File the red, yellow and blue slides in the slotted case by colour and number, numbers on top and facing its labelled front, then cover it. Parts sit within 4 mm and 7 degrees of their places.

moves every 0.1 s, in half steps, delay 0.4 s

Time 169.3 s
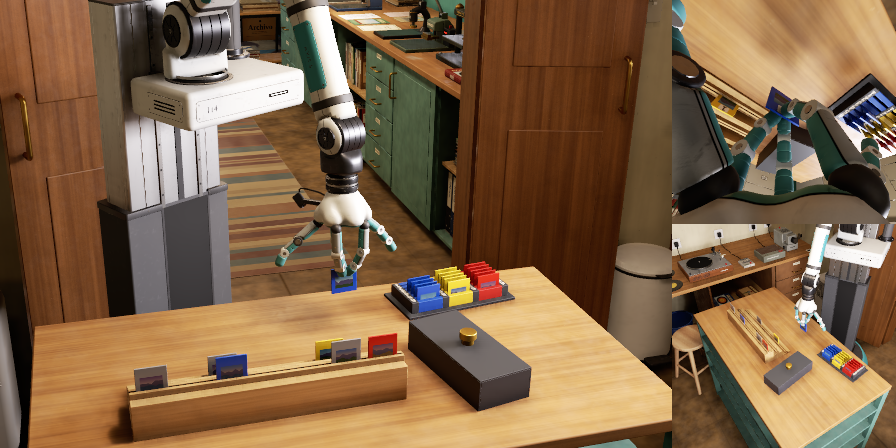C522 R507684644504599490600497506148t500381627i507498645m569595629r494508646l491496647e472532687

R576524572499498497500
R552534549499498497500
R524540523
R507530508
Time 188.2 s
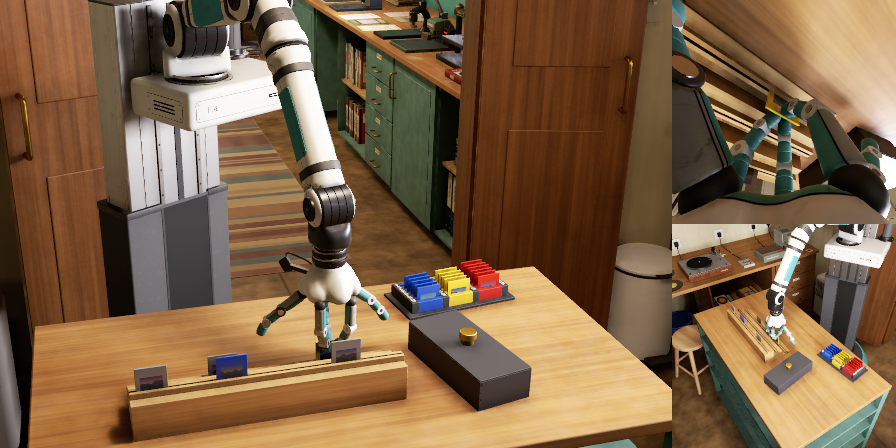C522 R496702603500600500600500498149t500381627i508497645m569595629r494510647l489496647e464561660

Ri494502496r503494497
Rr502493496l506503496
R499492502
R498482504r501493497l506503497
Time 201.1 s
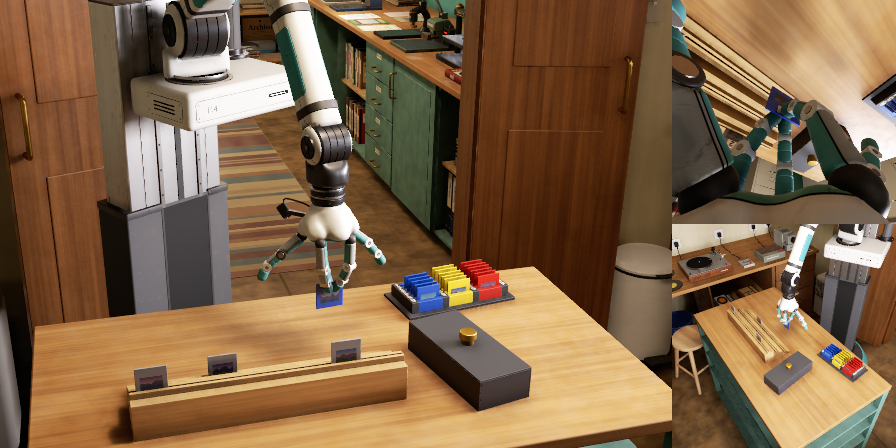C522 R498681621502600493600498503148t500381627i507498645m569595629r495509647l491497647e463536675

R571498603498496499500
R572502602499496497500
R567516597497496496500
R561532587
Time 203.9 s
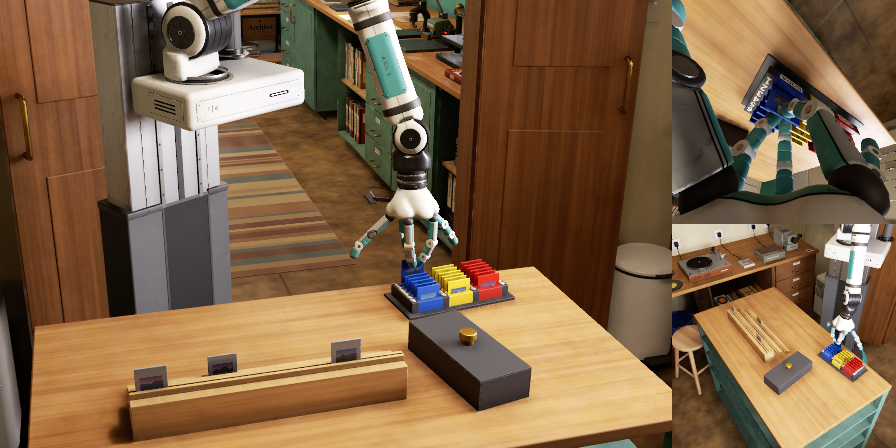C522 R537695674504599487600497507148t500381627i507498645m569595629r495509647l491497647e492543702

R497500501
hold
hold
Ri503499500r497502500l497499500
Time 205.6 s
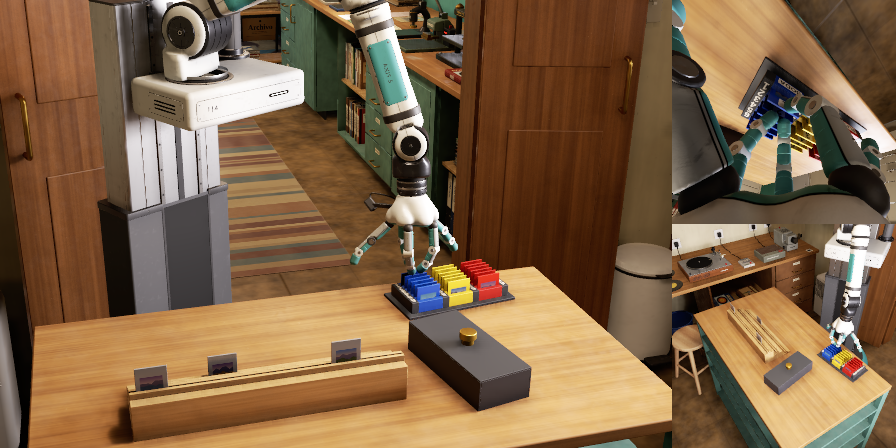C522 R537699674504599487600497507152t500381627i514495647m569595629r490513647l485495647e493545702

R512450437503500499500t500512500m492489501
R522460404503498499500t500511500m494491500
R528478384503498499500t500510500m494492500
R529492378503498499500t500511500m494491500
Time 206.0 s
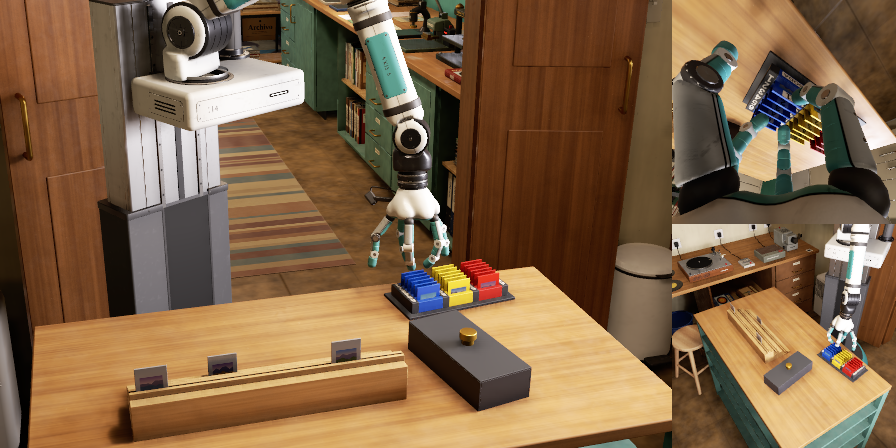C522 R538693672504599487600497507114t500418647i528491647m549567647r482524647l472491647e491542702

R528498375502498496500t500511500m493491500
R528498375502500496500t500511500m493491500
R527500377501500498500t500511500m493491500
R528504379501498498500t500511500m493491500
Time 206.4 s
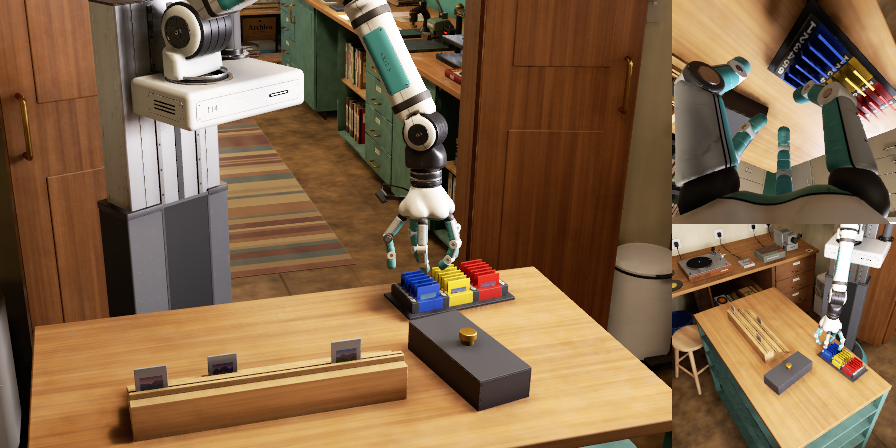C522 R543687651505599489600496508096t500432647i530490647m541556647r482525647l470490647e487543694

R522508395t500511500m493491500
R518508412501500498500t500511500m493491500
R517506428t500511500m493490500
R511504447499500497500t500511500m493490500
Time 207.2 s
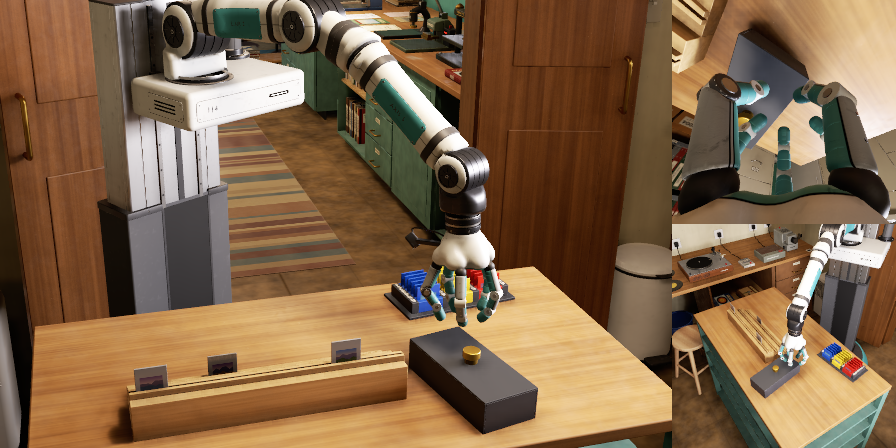C522 R555689605506600493599494509059t500461647i530490647m524534647r482525647l470490647e486576673

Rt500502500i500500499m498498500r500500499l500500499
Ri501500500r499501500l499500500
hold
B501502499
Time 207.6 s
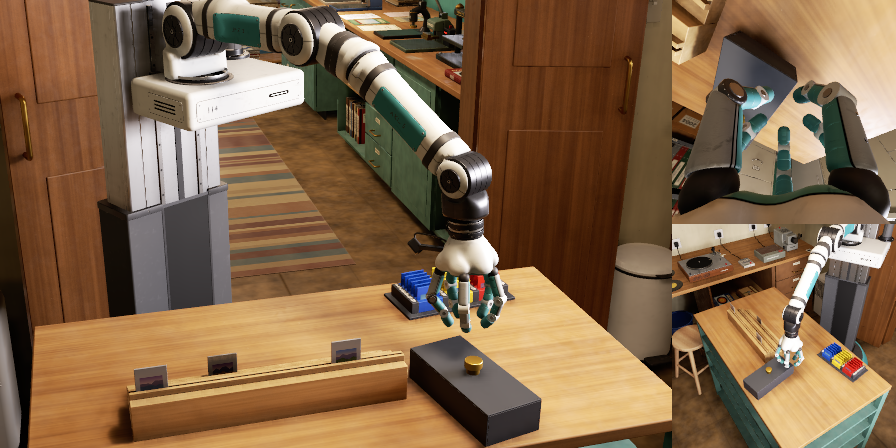C522 R556690602507599493599494509049t500467647i529490647m520527647r482524647l471490647e486582671

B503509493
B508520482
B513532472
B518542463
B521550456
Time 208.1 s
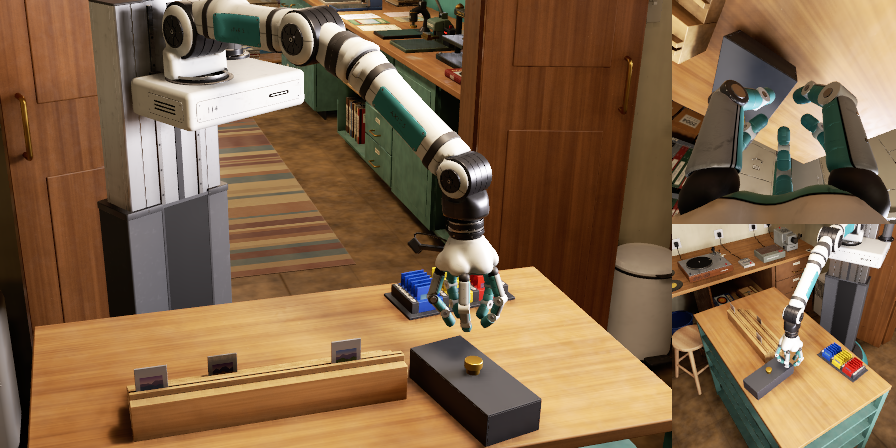C522 R556690602507599492599493509046t500469647i529491646m518525647r482524646l471491646e486582671

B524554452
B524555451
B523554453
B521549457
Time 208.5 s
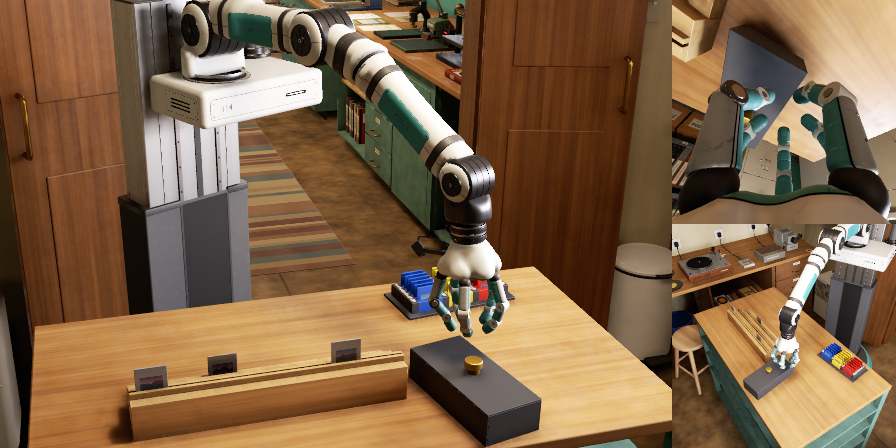C522 R557690596507599492600493501046t500469647i529491646m518525647r482524646l471491646e493583671

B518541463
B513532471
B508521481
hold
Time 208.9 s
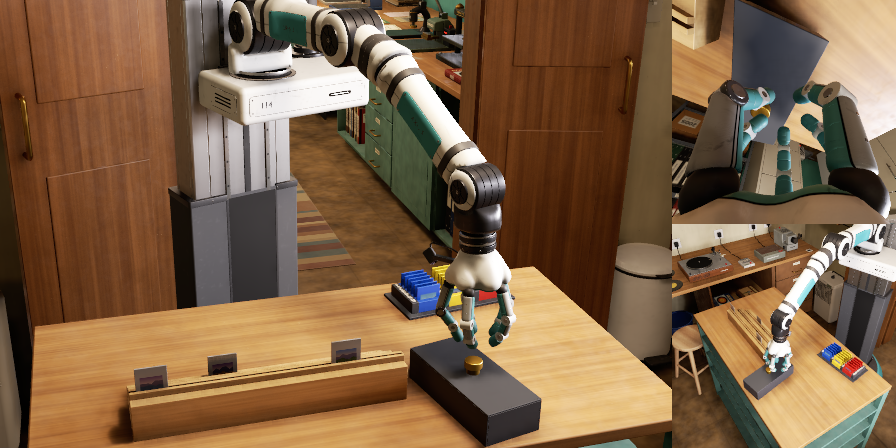C522 R558690586505599491599494486046t500469647i529491646m518525647r482524646l471491646e506582670

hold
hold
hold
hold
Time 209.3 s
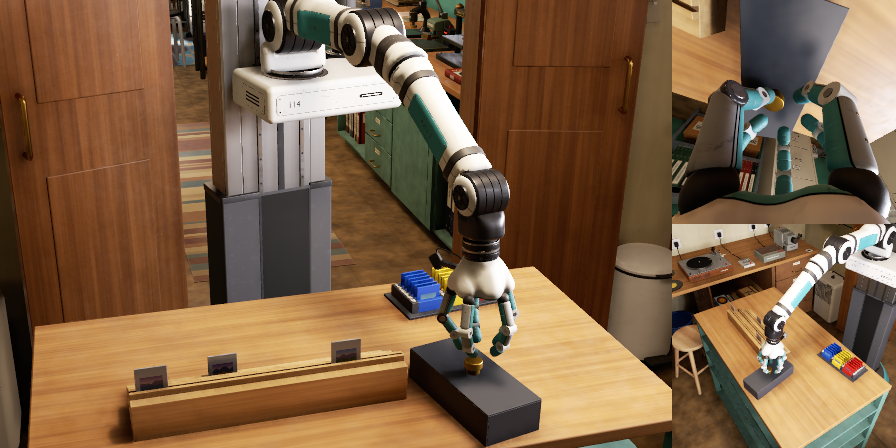C522 R558690579504599490597494477046t500469647i529491646m518525647r482524646l471491646e514581668

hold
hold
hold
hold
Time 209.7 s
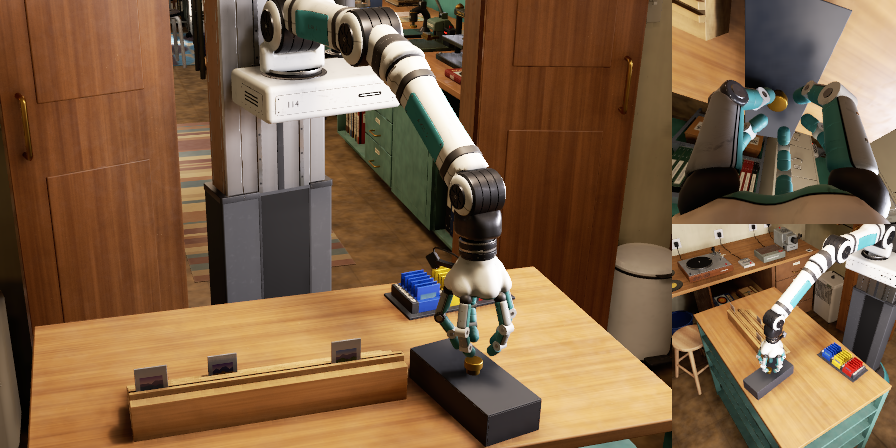C522 R557689580505599490597493477046t500469647i529491646m518525647r482524646l471491646e513582668

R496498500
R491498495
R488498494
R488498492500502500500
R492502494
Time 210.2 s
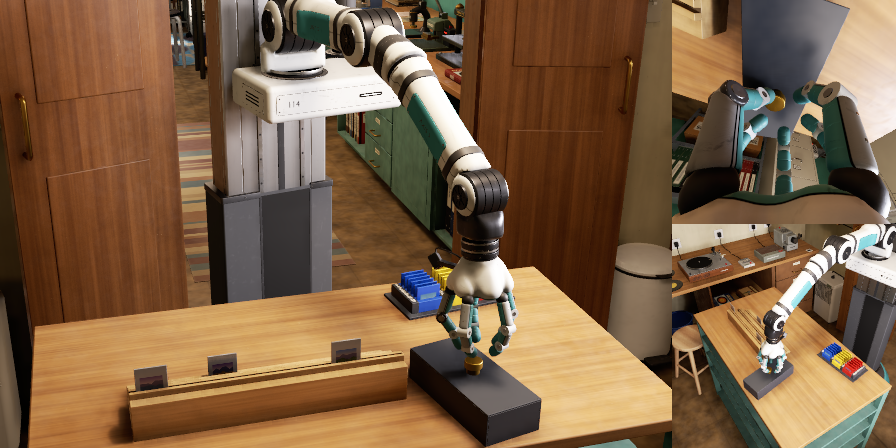C522 R558690580504599490597493477046t500469647i529491646m518525647r482524646l471491646e514582668

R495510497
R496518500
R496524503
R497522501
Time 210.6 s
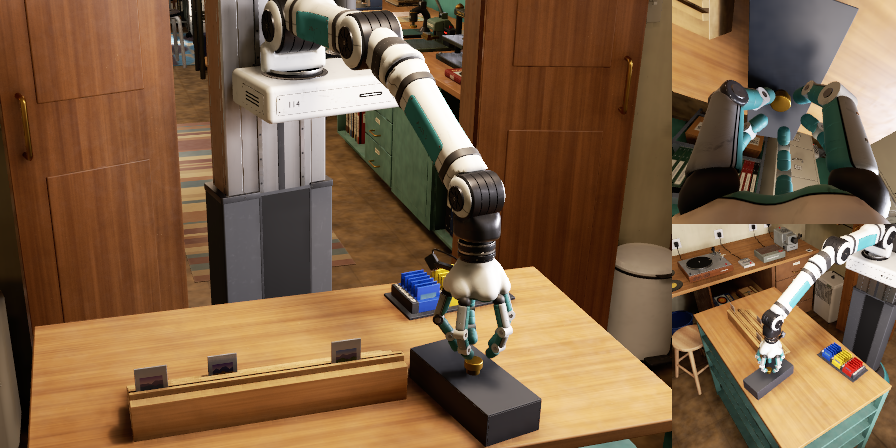C522 R556690578504599491597494477046t500469647i529491646m518525647r482524646l471491646e513584667

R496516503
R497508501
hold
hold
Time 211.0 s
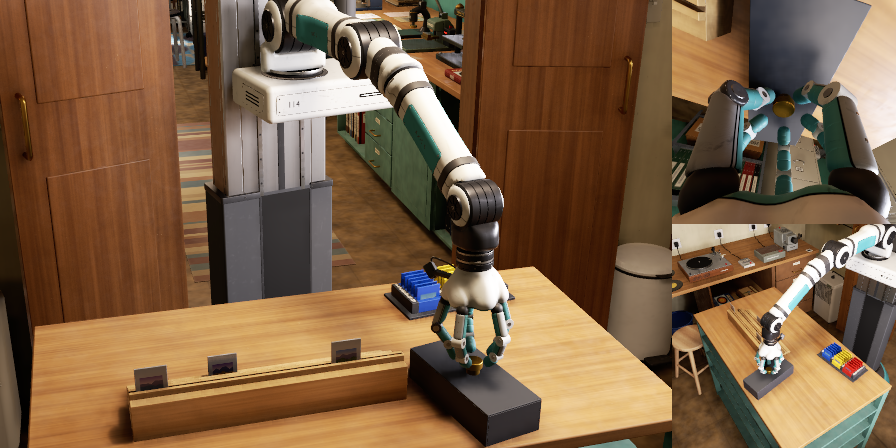C522 R556694577504599491597494476046t500469647i529491646m518525647r482524646l471491646e512588667

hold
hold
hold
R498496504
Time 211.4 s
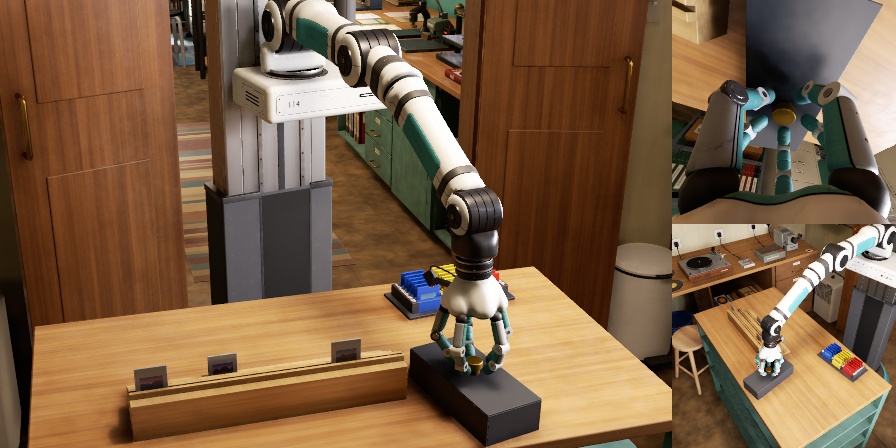C522 R556697577504599491597494476046t500469647i529491646m518525647r482524646l471491646e512591667

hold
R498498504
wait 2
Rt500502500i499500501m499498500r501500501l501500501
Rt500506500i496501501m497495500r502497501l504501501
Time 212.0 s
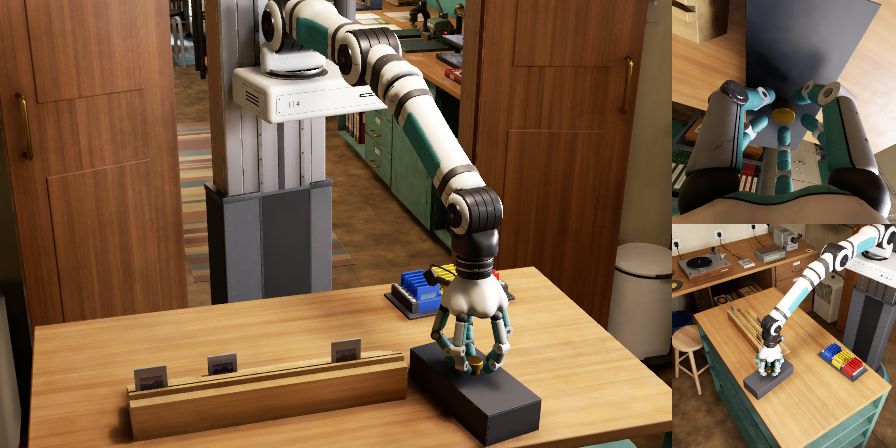C522 R556696577504599490597494476046t500469647i529491646m518525647r482524646l471491646e512591667

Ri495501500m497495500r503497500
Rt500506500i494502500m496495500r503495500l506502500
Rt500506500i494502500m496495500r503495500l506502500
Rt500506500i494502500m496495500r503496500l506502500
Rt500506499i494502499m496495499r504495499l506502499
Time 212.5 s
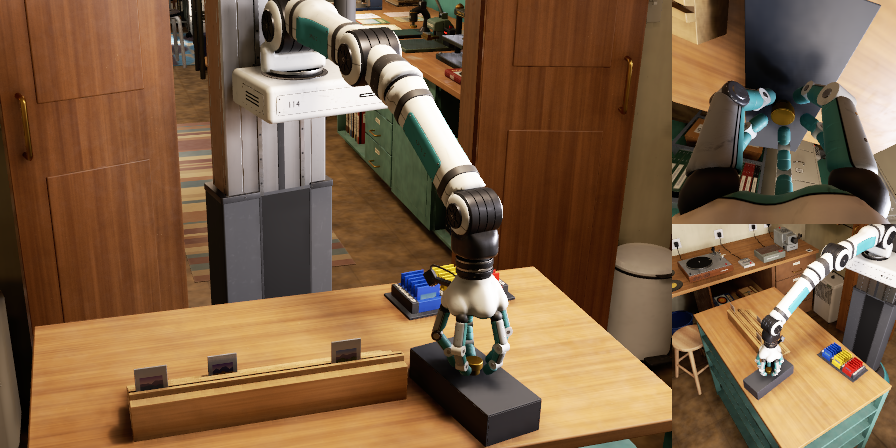C522 R556697577504599491597494476043t500471647i529491647m517524647r482524647l472491647e513591667

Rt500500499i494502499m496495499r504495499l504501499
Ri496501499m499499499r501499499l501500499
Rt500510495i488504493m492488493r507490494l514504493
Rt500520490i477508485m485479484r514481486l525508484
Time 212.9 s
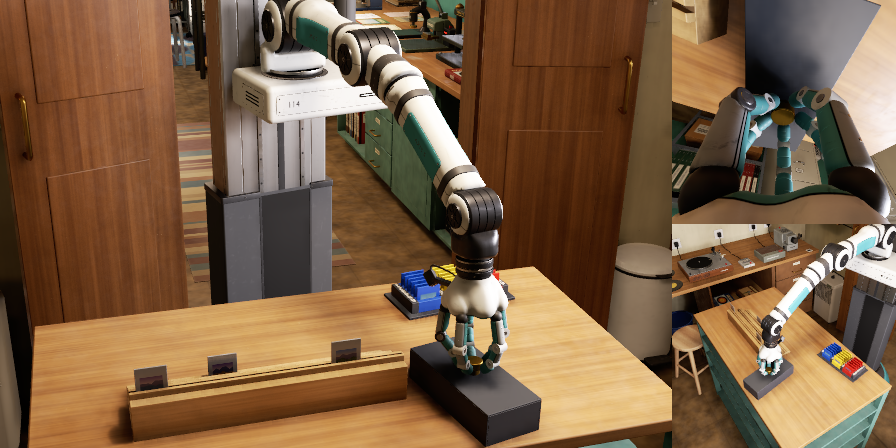C522 R556697577504599491597494476029t500478647i522493647m513518647r486519647l478493647e513591667

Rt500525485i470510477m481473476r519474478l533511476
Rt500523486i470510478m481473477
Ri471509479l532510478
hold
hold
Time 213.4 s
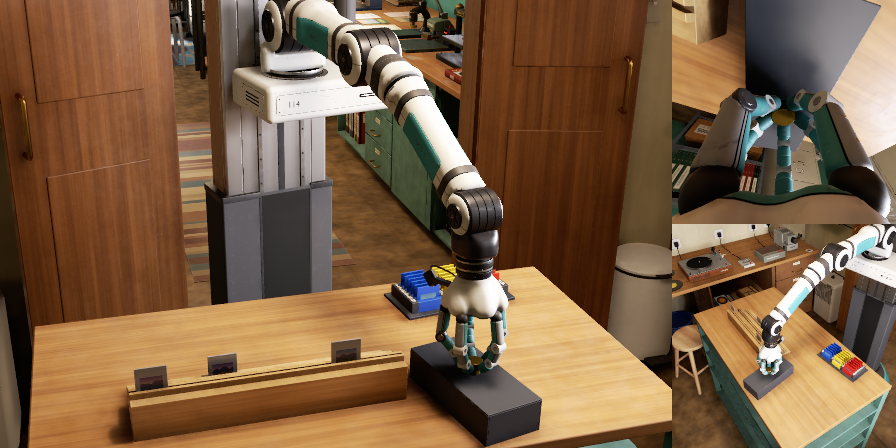C522 R556697577504599491597494476023t500481646i518494646m511516647r488516646l481494647e513591667

R496488503
R496476503
R498452508501498498500
R498432517501494498500
R498426539500482500500
R497432563501472503500
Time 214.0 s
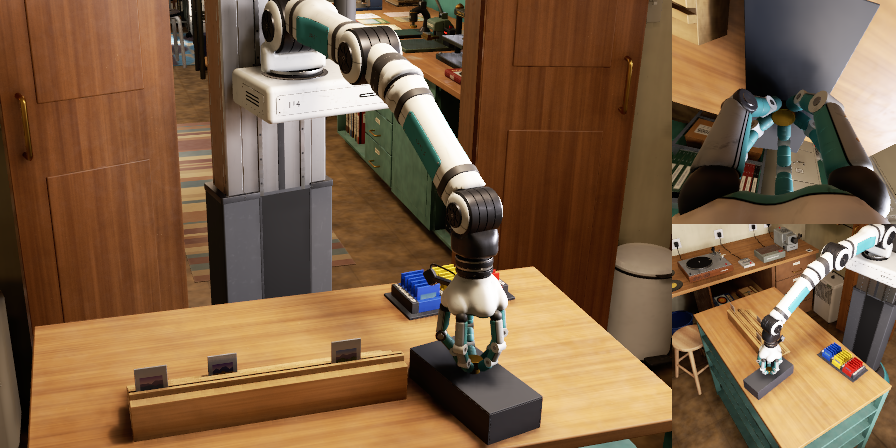C522 R556696578504599491597494476023t500481646i517494646m511515647r488516646l481494647e513590667

R499446582501464503500
R500466597502458501500
R498482605504454502500
R499492607504452502500
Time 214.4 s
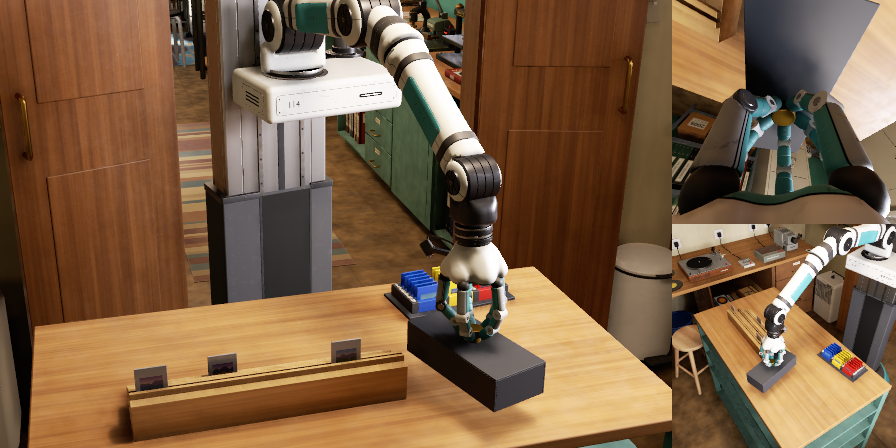C522 R556682584505599491599494486023t500481646i517494646m511515647r488516646l481494647e512573668

R499496607502450501500
R499498607502450501500
R498496606502452501500
R499496607503452499500
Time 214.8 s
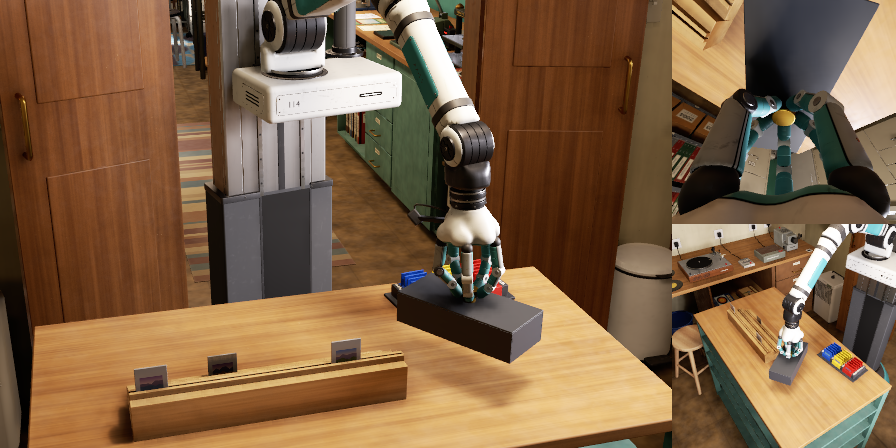C522 R556676605506600494598495519023t500481646i517494646m511515647r488516646l481494647e512551677

R499496607501452498500
R498498606501452498500
R498500606501452498500
R499504607501452498500
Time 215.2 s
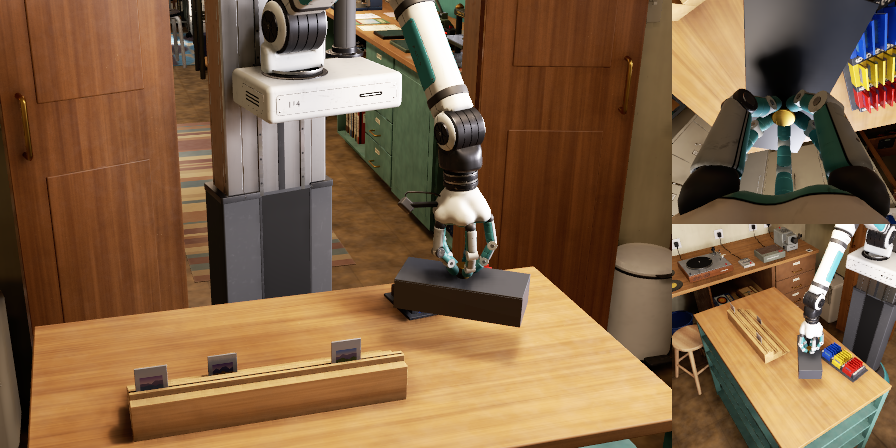C522 R556676629508600497584495554023t500481646i517494646m511515647r488516646l481494647e513538686

R499506603501454498500
R498506596501458498500
R498504575501468498500
R497502546501480498500
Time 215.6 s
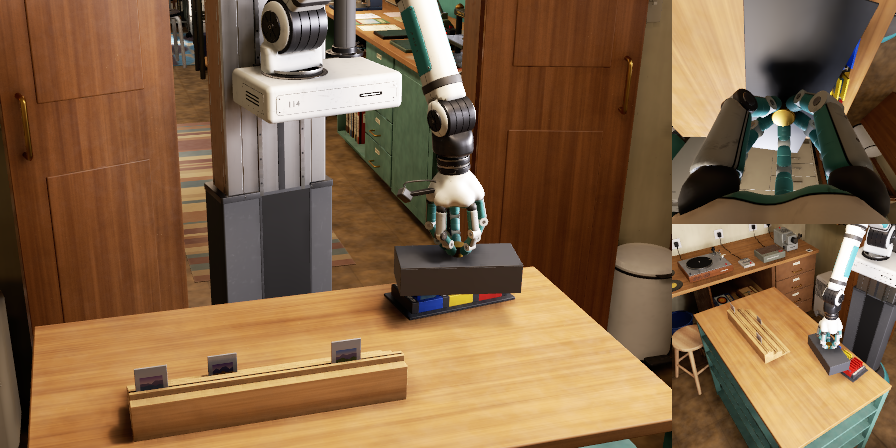C522 R556677653509600500559495581023t500481646i517494646m511515647r488516646l481494647e514530695

R497500519501490498500
Rt500522487m480474477r517474479l532509477
hold
R497496501
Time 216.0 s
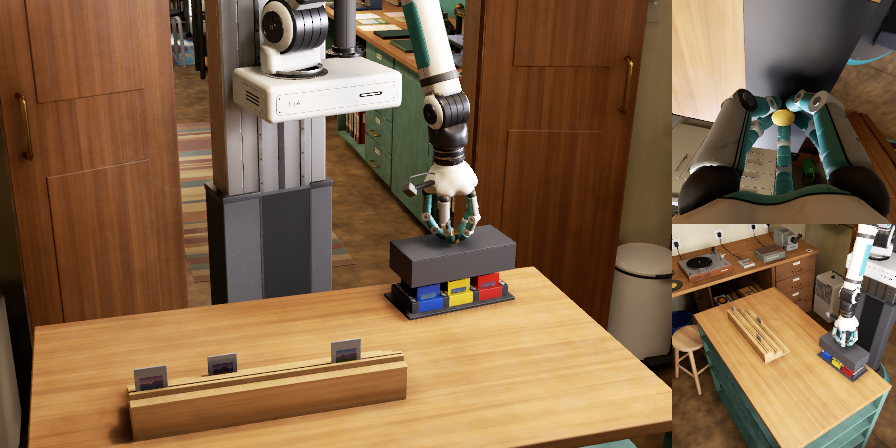C522 R556679673510599503532494595023t500481646i517494646m511515647r488516646l481494647e517526703

hold
hold
hold
hold
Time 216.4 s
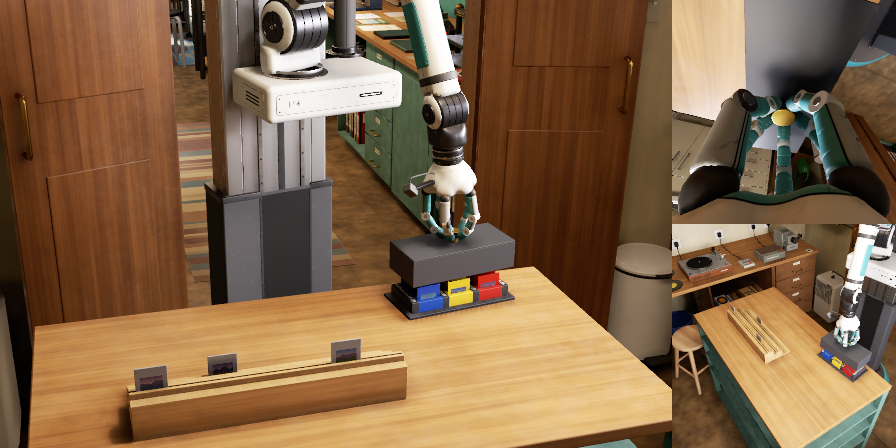C522 R556679673510599503531494595023t500481646i517494646m511515646r488516646l481494647e517526703

hold
R498498499
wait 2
R496498500
R495504502497502501500
R495514502
R497522501
R497526501499500502500
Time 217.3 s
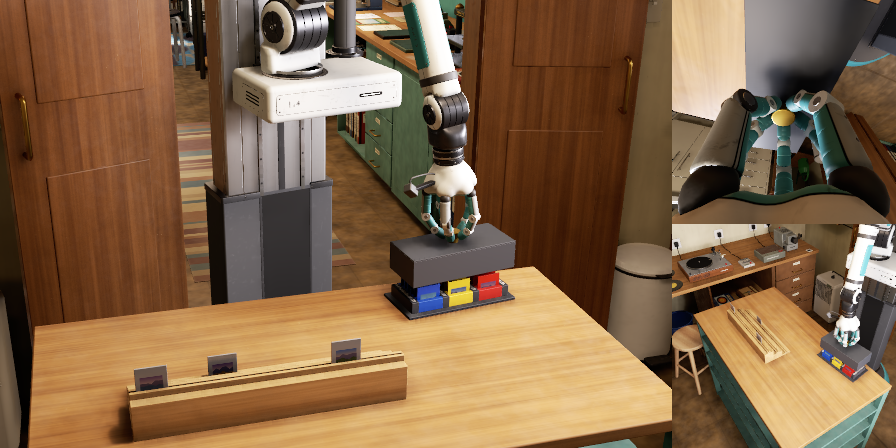C522 R556679673510599503531494595023t500481646i517494646m511515646r488516646l481494647e517526703

R497526501
R497524501
R496520503
R497518501
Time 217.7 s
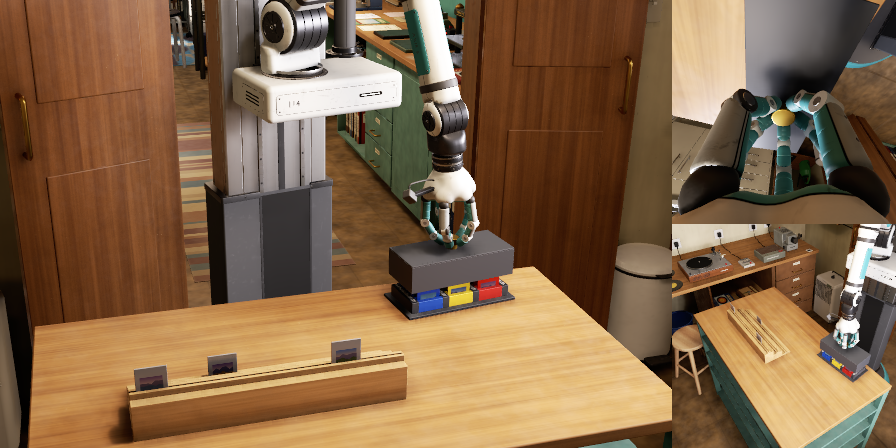C522 R556684673509600502532495595023t500481646i517494646m511515646r488516646l481494647e519528702

R497518501
R497518501
R497516501
R497512501
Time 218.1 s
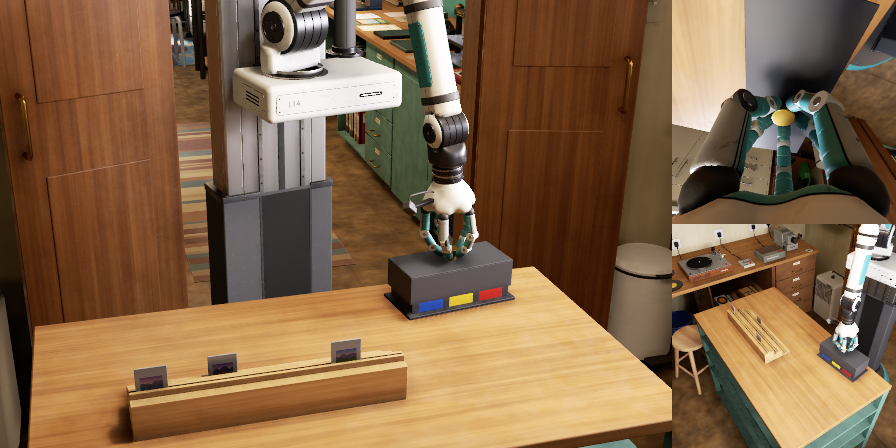C522 R555689673509600502532495595023t500481646i517494646m511515646r488516646l481494647e522532699

R497508501
R497502501
R497500501
hold
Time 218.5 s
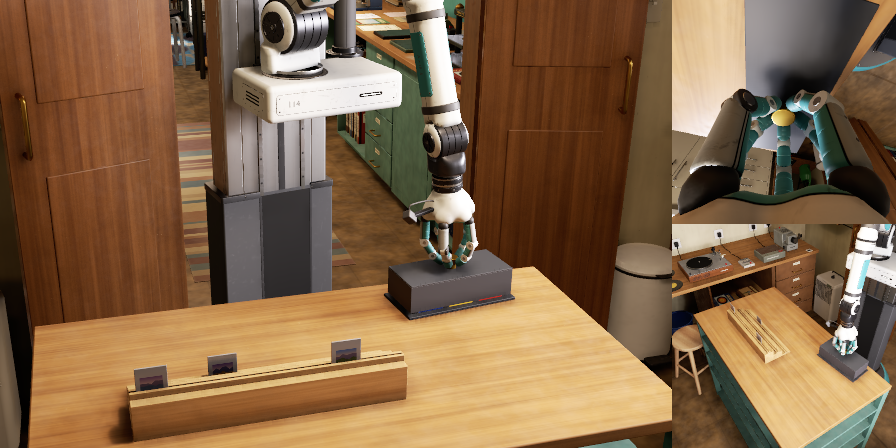C522 R556694673509600502532496595023t500481646i517494646m511515646r488516646l481494647e524536697

hold
Rt500511494i484505491m489486490r509486491l518505490
Rt500499500i499500500m500499500r500499500l501500500
Ri501500500m500501500r500501500l499500500
hold
Rt500500499i500500499m500500499r500500499l500500499
Rt500499499i500500499m500500499r499500499l500500499
Rt500495500i504498500m503504500r497503500l496498500
Rt500490500i510497500m506508500r494508500l491497500
